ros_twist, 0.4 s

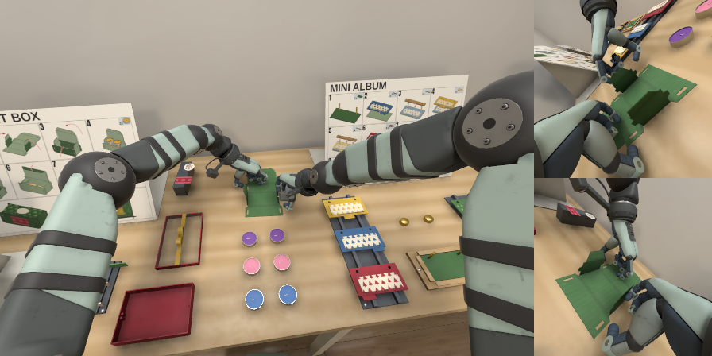R 535 -39 22, -8 24 -97, 95 30 0, 28, tips 13 11 91, 13 67 91, 5 36 62, -8 33 55. L 605 52 -1, -8 -1 -100, -13 99 0, 27, tips 13 -12 91, 13 -67 91, 5 -37 62, -9 -34 56. Base. Head 0 46. Camera 133 1 525, 69 0 -72, 0 -100 0

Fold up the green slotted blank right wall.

right_twist: {linear: {x: -0.004, y: 0.038, z: -0.028}, angular: {x: 0.02, y: 0.00, z: 0.00}}
right_gripper: {position: 0.028}
right_thumb: {thumb_x: 0.000, thumb_y: 0.000, thumb_z: 0.000}
right_index: {index_x: 0.000, index_y: 0.000, index_z: 0.000}
right_middle: {middle_x: 0.000, middle_y: 0.000, middle_z: 0.000}
right_ring: {ring_x: 0.000, ring_y: 0.000, ring_z: 0.000}
left_twist: {linear: {x: 0.000, y: 0.000, z: 0.000}, angular: {x: 0.00, y: 0.00, z: 0.00}}
left_gripper: {position: 0.030}
left_thumb: {thumb_x: 0.000, thumb_y: 0.000, thumb_z: 0.000}
left_index: {index_x: 0.000, index_y: 0.000, index_z: 0.000}
left_middle: {middle_x: 0.000, middle_y: 0.000, middle_z: 0.000}
left_ring: {ring_x: 0.000, ring_y: 0.000, ring_z: 0.000}
cmd_vel: {linear: {x: 0.000, y: 0.000}, angular: {z: 0.000}}
head: {pan: 0.00, tilt: 0.00}
